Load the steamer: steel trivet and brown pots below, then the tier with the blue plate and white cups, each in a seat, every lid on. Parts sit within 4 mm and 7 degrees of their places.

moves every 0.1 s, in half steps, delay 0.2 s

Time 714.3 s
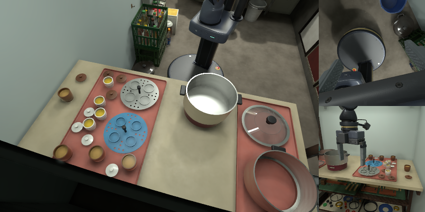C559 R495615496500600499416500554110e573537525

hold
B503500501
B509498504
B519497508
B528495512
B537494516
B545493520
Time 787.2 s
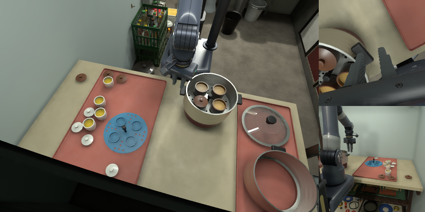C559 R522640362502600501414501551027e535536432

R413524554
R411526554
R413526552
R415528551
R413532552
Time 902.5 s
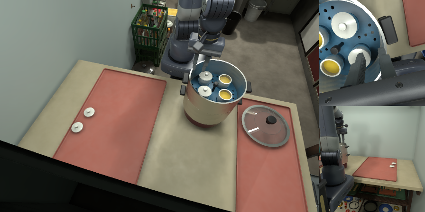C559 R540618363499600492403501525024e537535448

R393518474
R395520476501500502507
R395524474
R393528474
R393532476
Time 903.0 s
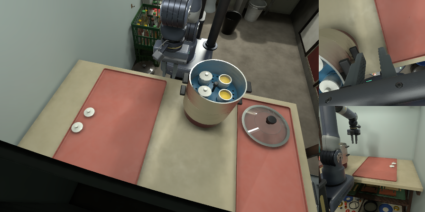C559 R514620356499600492403501525025e535535436

R397532475
R399534475
R399534475
R397536475
R397538475
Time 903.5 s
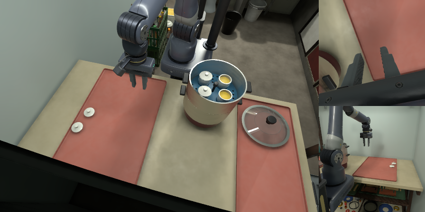C559 R483629348499600492403501525031e524539420

R402540476
R402540476
R401542474498500501500
R404544475
R402546476
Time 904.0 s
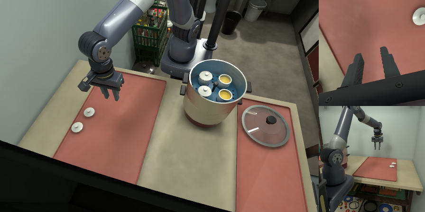C559 R455639342499600493403500525031e506548406

R406544477
R406548477
R407552479
R411554480
R417558480
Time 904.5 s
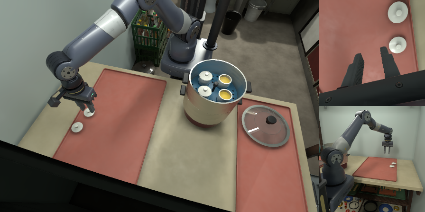C559 R429652335499600492403501525031e487566395

R437554485
R460546491
R482524497499500502500
R496508499
hold
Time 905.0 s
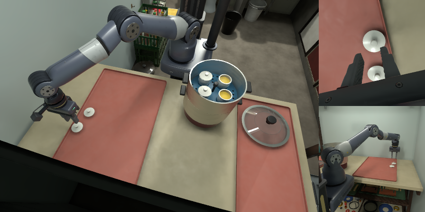C559 R410667330499600492403501525031e473590388

hold
hold
hold
R503494503
hold
hold
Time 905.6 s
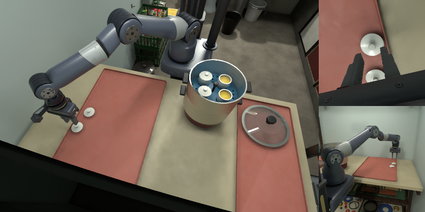C559 R409668330498600492403500525031e473591388

hold
R502518499
R501536496
R499550496
R500550500500500500468
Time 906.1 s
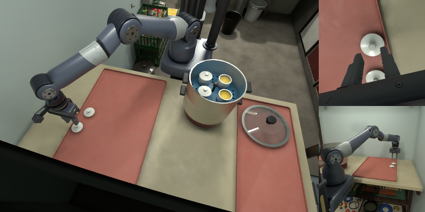C559 R409670330498600492403500525031e473591388

R502534501
R502514501
hold
hold
hold
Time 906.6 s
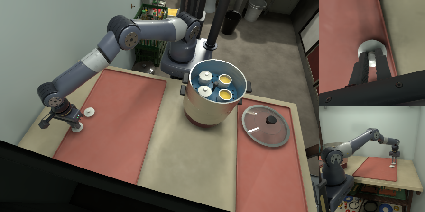C559 R409679329498600492403500525014e471596387

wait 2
R501474502
R501442502
R502410501
R505398503
R511398503
R524406504
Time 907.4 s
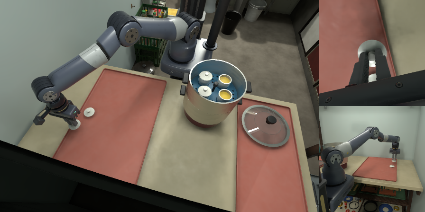C559 R409668329498600492403500525014e473591388

R548414507
R571422509
R586434509
R592444509
R596450508
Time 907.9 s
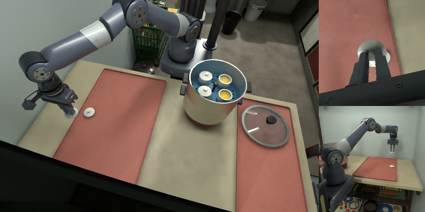C559 R419644330498600492403500525014e482574392

R598452510
R601458511
R601462511
R601466511
R602468508
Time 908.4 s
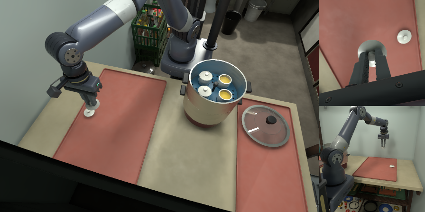C559 R444631332498600492403500525014e500554400

R602470508
R603472510
R603474510
R603476510
R605478510
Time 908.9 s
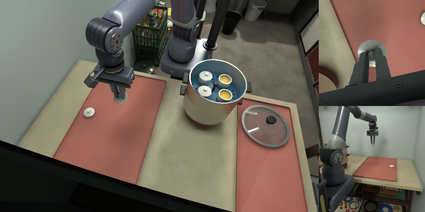C559 R472623335498600492403500525014e517544409

R605478510
R605480510
R603484510
R605486510
R607486509
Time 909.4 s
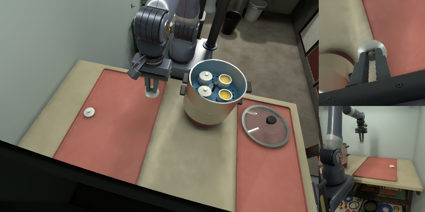C559 R501617337498600492403500525014e529538420

R604488508
R602492508500500500500
R605496510
R607498509
R604502508
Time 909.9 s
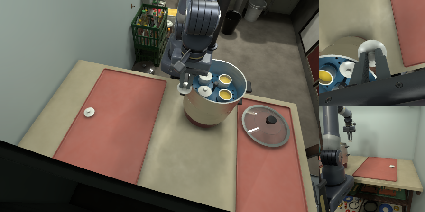C559 R529614340498600492403500525014e536536427

R602508508
R600518507
R591528507
R568538506
R540540503
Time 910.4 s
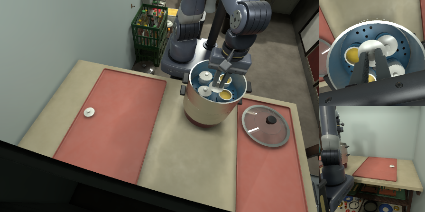C559 R558616342497600492403499525014e541536426

R517526501
R502508501
hold
hold
hold
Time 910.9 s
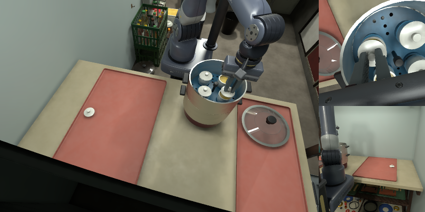C559 R569624343498600492403500525014e544537423

hold
R496500499
R494500500
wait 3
R499504502
R501510502
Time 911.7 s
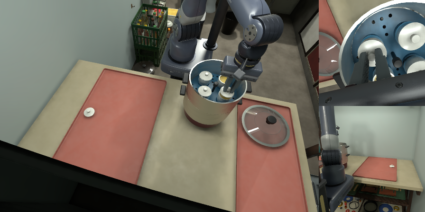C559 R568624343498600492403500525014e544537423

R501514502
R498516501
R498512501
R498508501499500498511
hold
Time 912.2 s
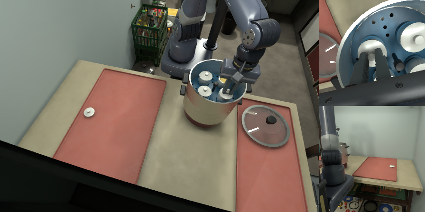C559 R569627343498600492403500525014e544538422

hold
hold
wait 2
R492476502
R484452501
R459446503
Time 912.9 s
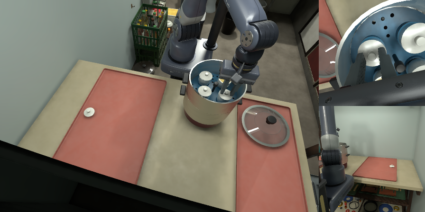C559 R568628343499600492403501525025e544538422

R435454506502500499500
R412466506
R400482506502500499500
R394496507
R394504507502500501500
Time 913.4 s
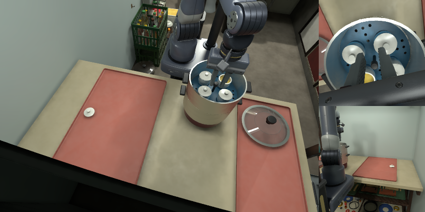C559 R553616343499600493403501525025e540536428

R396510509
R394514507502500501507
R394516507
R395520505
R396524507502500499500
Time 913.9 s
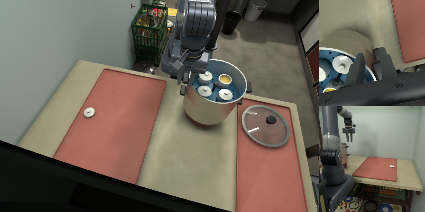C559 R524618345499600494403501525030e536536429

R398524506
R398526506
R400528506501500502500
R400530506502500501500
R402532505
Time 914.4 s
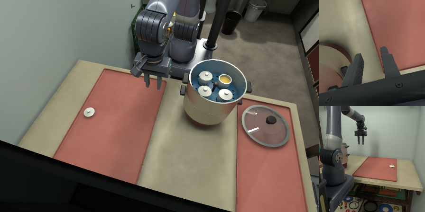C559 R496625346500600495403501525032e529537423

R400534506
R402534507501500502500
R400536508502500501500
R402538507
R406540506
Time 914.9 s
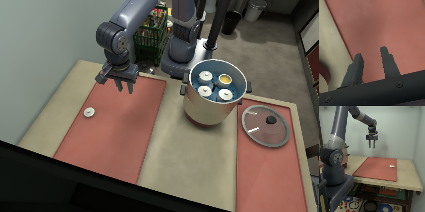C559 R472633347500600497403501525032e517542414

R406542506
R408546505502500501500
R406548506
R408552505
R412554506500500500500
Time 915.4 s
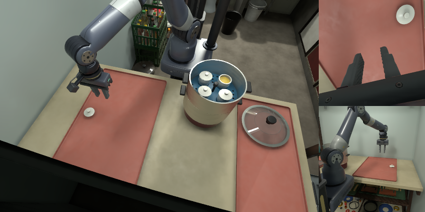C559 R443646349500600499403500524032e500552405

R421560506
R429566506
R451562503502502501500
R470552502
R488528501
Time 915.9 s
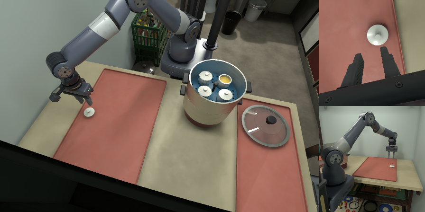C559 R421662350501600499403501525032e483567399

hold
hold
hold
hold
hold
R504498501
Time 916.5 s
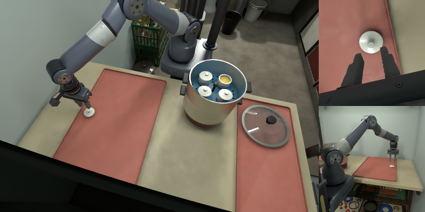C559 R418668350500600500403500525032e479573397

hold
hold
R502498501
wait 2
R500518500
R497538497
R499550496
